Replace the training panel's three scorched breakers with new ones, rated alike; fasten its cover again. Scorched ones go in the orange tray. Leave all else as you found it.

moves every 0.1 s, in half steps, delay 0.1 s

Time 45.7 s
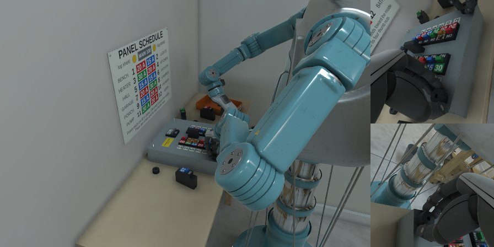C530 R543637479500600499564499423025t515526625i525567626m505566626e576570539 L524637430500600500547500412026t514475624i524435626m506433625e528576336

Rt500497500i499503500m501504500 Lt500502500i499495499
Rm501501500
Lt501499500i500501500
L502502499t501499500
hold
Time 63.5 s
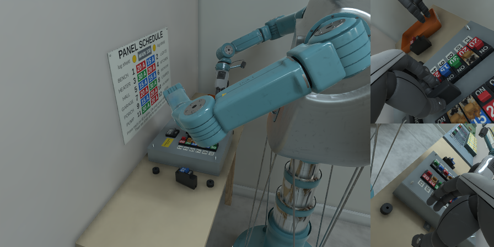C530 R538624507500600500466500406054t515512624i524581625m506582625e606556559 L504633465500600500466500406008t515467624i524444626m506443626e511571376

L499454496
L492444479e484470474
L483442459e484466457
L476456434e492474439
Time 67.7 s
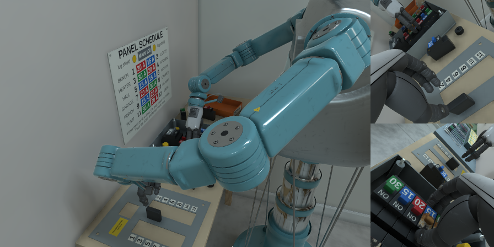C530 R508639453500600500466500406037t515521624i524574625m506574625e564573523 L474631382499600500461499408043t515483624i524425625m506425625e520559331

R500474500e495482508 L534488545502534499500
R501460502 L538498550499536498500
R500444500t504537486 L536500551499536498500
R498422501 L536502551500534500500
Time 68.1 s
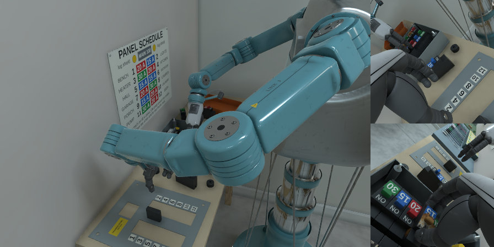C530 R508632453500600500466500406037t515521624i524573625m506573625e563569526 L481628391500600500440500420055t515488624i524418626m506418625e517560336

R502408506 L535500549500534500500
R518422532500504500500 L535500549500534500500
R534450564500506500500 L536500551500536500500
R543476587500506500500e558478575 L538500550500536500500
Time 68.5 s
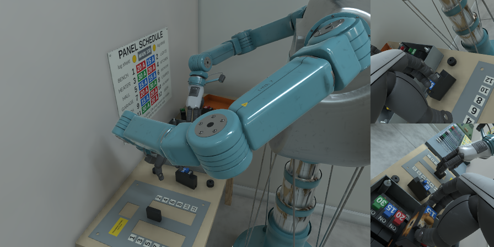C530 R510616457500600500464500407037t515521624i524573625m506573625e566562535 L489629402500600500422500438055t515488624i524418626m506418625e514562343

R547492593500508500500e568482573 L535500549500534500500
R548500595499508498500e576486568 L531504544500530500500e485504540
R548500595499508498500e580486560 L529510538500526500500
R548500595500508500500e584482554 L518518525500518500500
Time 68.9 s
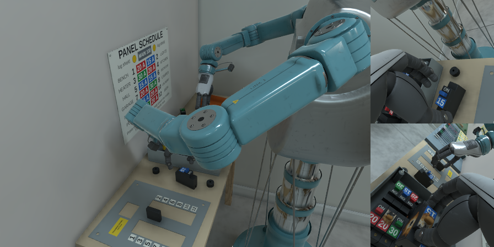C530 R520614477500600500459500409037t515521624i524573625m506573625e582558550 L496629412499600500409499458055t515488624i524418626m506418625e511564351

R550500595500508500500e584476548 L511524513499512498500
R550500595501508497500 L504518505500522500500
R548500595501506497500 L500508500500540500500
R549500597500506500500 L498500501500558500500
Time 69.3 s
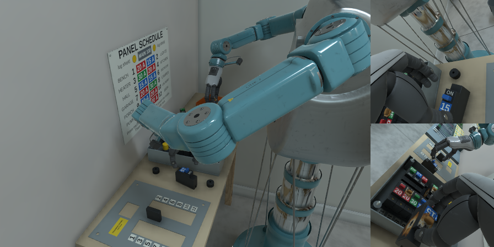C530 R530614498500600500454500411037t516521624i524573625m506573625e601553559 L498633414500600500404500474055t515488624i524418626m506418625e510565357

R549500597500508500500 L500498500500570500500
R548500595500508500500 L502500499500576500500
R548500595500508500500 L500500500500576500500
R548500595501508497500 L498500501500568500500e489488540
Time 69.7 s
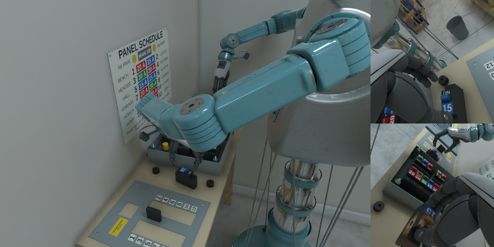C530 R541614518499600500449499414037t516521624i524573625m506573625e618547562 L498633414500600500403500525055t515488624i524418626m506418625e508565368

R548502595501508497500 L500500500498556501500
R547506593500508500500 L500500500498532501500
R545518586500508500500
R530548557
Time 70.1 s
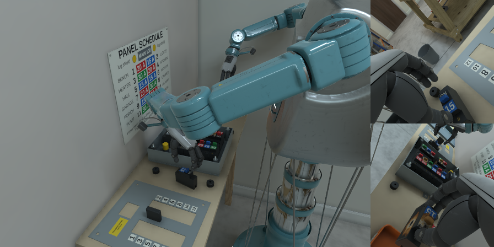C530 R551615538499600500444499417037t516521624i524573625m506573625e629542562 L498633415500600500417500556055t515488624i524418626m506418625e507563372

R512574527
R503570507
R500550500
R499524498
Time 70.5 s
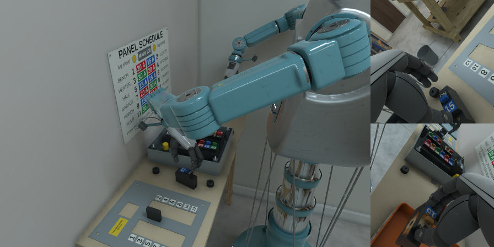C530 R554628544500600499443500418037t516521624i524573625m506573625e627547562 L498633415500600500417500555055t515488624i524418626m506418625e507563372

R499508498
R500500500
hold
hold
hold
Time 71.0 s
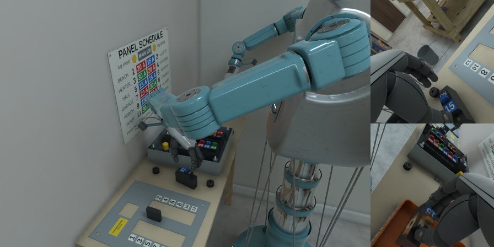C530 R554631544500600500443500418037t516521624i524573625m506573625e626547562 L498633415500600500417500555055t515488624i524418626m506418625e507563372

R500498500
R500496500
Rt502537486
hold
R500500500
hold
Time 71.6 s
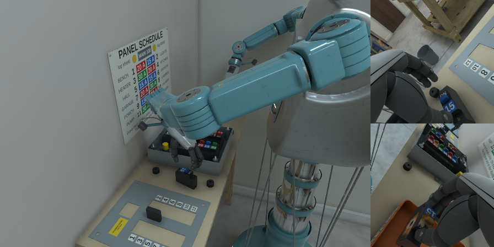C530 R554630544500600500443500418037t515521624i524573625m506573625e627547562 L498633415500600500417500555055t515488624i524418626m506418625e507563372

R500508500 L500506500
R500522500 L503518501
R500536500e485510499 L503528503
R500542500 L501532502
